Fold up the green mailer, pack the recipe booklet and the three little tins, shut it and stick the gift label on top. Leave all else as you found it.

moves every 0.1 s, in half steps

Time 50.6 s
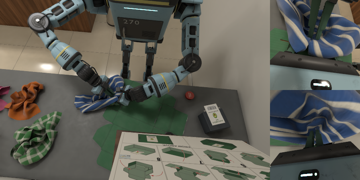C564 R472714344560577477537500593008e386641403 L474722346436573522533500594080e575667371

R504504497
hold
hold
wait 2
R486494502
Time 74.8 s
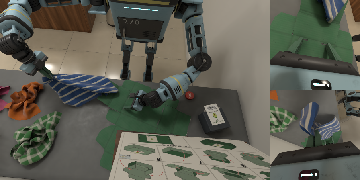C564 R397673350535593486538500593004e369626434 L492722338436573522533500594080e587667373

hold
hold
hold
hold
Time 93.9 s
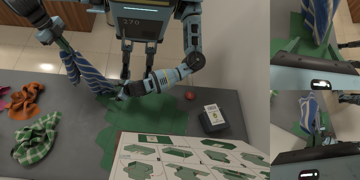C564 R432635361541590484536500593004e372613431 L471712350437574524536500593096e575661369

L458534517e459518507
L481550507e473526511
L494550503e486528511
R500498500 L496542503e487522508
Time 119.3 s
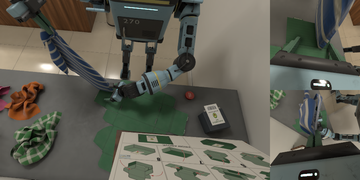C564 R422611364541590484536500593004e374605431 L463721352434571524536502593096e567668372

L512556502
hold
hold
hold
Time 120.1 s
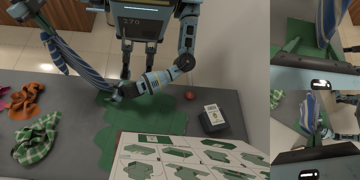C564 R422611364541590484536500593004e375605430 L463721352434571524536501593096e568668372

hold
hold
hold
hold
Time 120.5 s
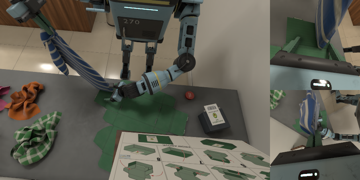C564 R422611364541590484536500593004e375605431 L463721352434571524536501593096e568668372

hold
hold
hold
hold
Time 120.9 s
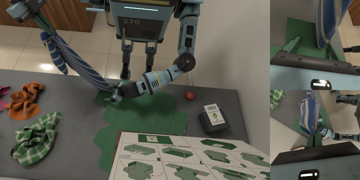C564 R422611364541590484536500593004e375605431 L463721352434571524536501593096e568668372

hold
hold
hold
hold
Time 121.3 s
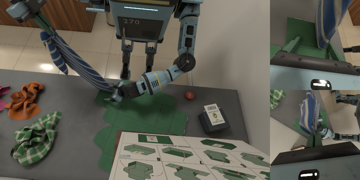C564 R422611364541590484536500593004e375605431 L463721352434571524536501593096e568668372

hold
hold
hold
hold
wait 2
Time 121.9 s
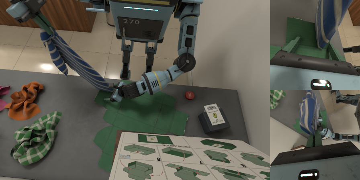C564 R422611364541590484536500593004e375605431 L463721352434571524536501593096e568668372

R488474498 L512554502
R482458499 L512552502
R484464499
R489478498
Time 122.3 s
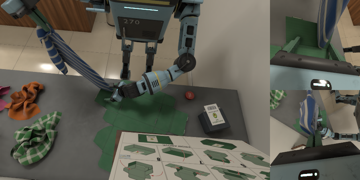C564 R421608364541590485536499593004e375604430 L464721352434571524536502593097e568668372

hold
hold
hold
hold
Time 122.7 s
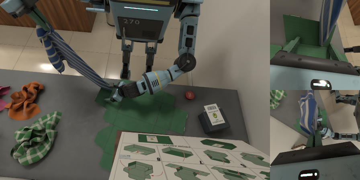C564 R421607365541590485536500593004e375604430 L464721352434571523535503594096e568668372

hold
hold
hold
hold
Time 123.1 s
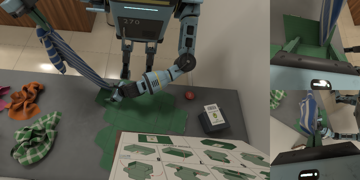C564 R421607365541590485536500593004e375604430 L464722352434571523535503594096e568668372

hold
hold
hold
hold
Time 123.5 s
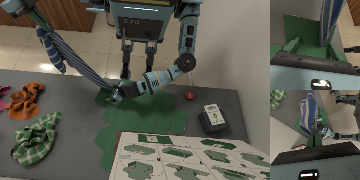C564 R421607365541590485536500593004e375604430 L464722352434571523535502594096e568668372

hold
hold
hold
hold
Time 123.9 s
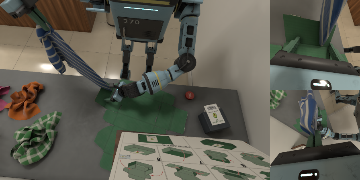C564 R421607365541590485536500593004e375604430 L464722352434571523535502594096e568668372

hold
hold
hold
hold
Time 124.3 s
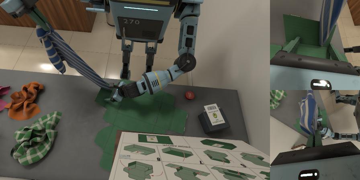C564 R421607365541590485536500593004e375604430 L464722352434571523535502594096e568668372

hold
hold
hold
R491486497
R488476498
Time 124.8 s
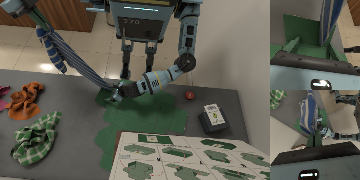C564 R421607365541590485536500593004e376604430 L464722352434571523535502594096e568668372

R484466499
R486470500
R490478500
hold
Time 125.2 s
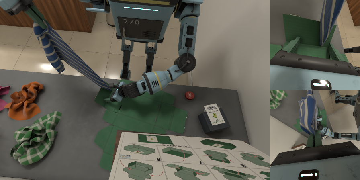C564 R420605365541590485536499593004e376603429 L463722352433571523534502594096e568668372

hold
hold
hold
hold
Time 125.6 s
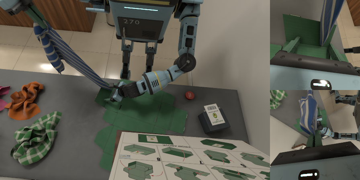C564 R420605365541590485536499593004e376603429 L463722352433571523534502594096e568668372

hold
hold
hold
hold
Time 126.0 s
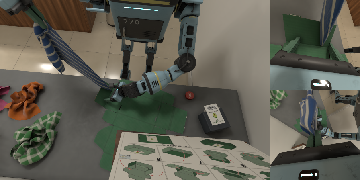C564 R420605365541590485536499593004e376603429 L463722352433571523534502594096e568668372

R484466501 L513552504
R478452502 L513554504
R482458501
hold
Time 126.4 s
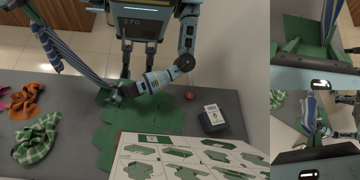C564 R418601365541590485536499593004e377601429 L463722351433571523534502594096e568669372

L517550505
hold
hold
hold
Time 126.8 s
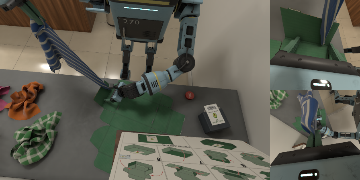C564 R418601365541590485536499593004e377601429 L463722352434571524535500594097e567669372

hold
hold
hold
hold
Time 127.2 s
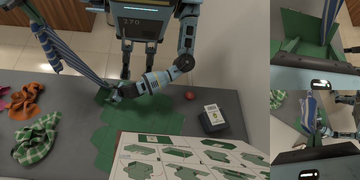C564 R418601365541590485536499593004e377601429 L463722352434571524535500594097e567669372

hold
hold
hold
hold
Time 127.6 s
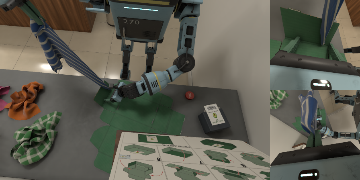C564 R418601365541590485536499593004e377601429 L463722352434571524535500594097e567669372

hold
hold
hold
hold
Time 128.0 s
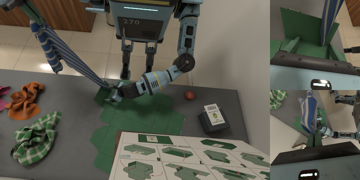C564 R418601365541590485536499593004e377601429 L463722352434571524535500594097e567669373

hold
hold
hold
hold
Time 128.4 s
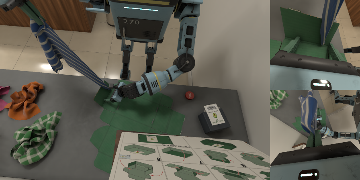C564 R418601365541590485536499593004e377601429 L463722352434571524535500594097e567669373

hold
hold
hold
hold
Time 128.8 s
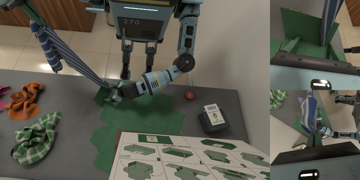C564 R418601365541590485536499593004e377601429 L463722352434571524535500594097e567669373

hold
hold
hold
hold
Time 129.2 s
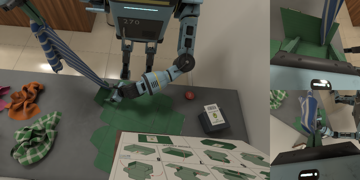C564 R418601365541590485536499593004e377601429 L463722352434571524535500594097e567669373

hold
hold
hold
hold
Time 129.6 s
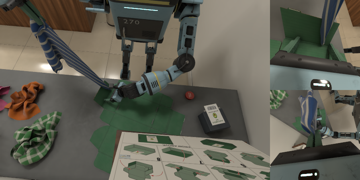C564 R418601365541590485536499593004e377601429 L463722352434571524535500594097e567669373

hold
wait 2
L517548503496502488490
hold
hold
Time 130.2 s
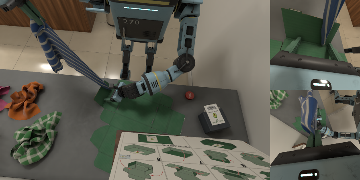C564 R418601365541590485536499593004e377601429 L463722352433570524535501594089e568669373

hold
R488472502
R484458503
R482454503
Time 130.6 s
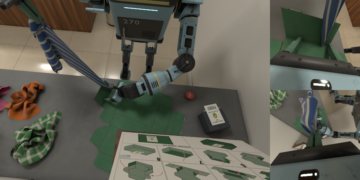C564 R417599365541590485536499593003e378600428 L463722352433570525535500594088e567669373

R487462504
R488472504
hold
hold
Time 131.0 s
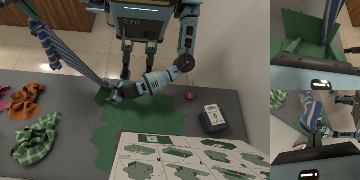C564 R417598365541590485536499593003e378600428 L463722352433570525535500594088e567669373

hold
hold
hold
hold
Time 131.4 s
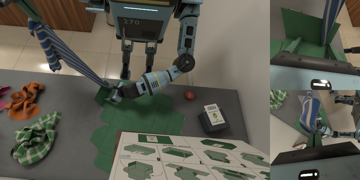C564 R417598365541590485536499593003e378600428 L463722352433570525535500594088e567669373

hold
hold
hold
hold
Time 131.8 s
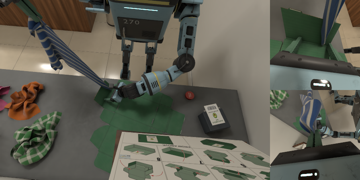C564 R417598365541590485536499593003e378600428 L463722352433570525535500594088e567669373

hold
hold
hold
hold
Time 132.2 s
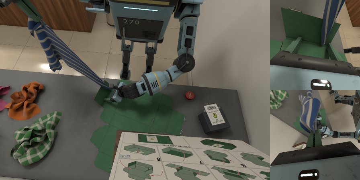C564 R417598365541590485536499593003e378600428 L463722352433570525535500594088e567669373

hold
hold
hold
hold
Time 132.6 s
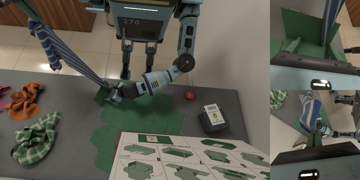C564 R417598365541590485536499593003e378600428 L463722352433570525535500594088e567669373

hold
hold
hold
hold
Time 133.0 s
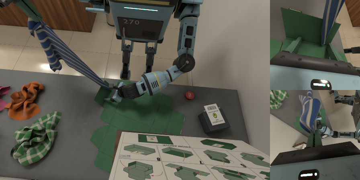C564 R417598365541590485536499593003e378600428 L463722352433570525535500594088e567669373

hold
hold
hold
hold
hold
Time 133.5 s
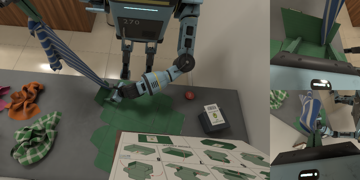C564 R417598365541590485536499593003e378600428 L463722352433570525535500594088e567669373

hold
hold
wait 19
R506512497e495502509
R521550490498500498500e486520512 L517548503
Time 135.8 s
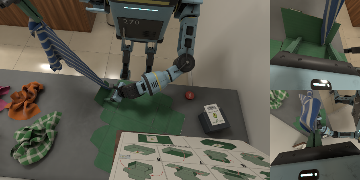C564 R418600365541590485536499593003e377600429 L463722352433570525535500594088e567669373

R527570491497500496500e480534513 L517542503
R533576492497500492500e478540516 L517534503
R549566490496500488500e484534511
R565542489494500487500e492520501 L515528504
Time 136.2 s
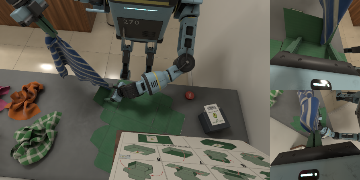C564 R425616363545588483536500593003e373608432 L463722352434571524535500594088e568669372

R581516489494500487500e502504489 L512498498
R589500487496500487500e511492480 L503466495
R591488489496500487500e516484475 L474446502
R582482491494500487500 L448452515
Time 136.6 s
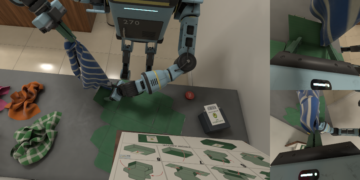C564 R444616361553582480536500593003e375607428 L462716351437574524535500594087e566664370

R548490496 L452498518500500498500
R514500500499500496500 L469536511
R502502498 L487550504
R500500498 L496546501
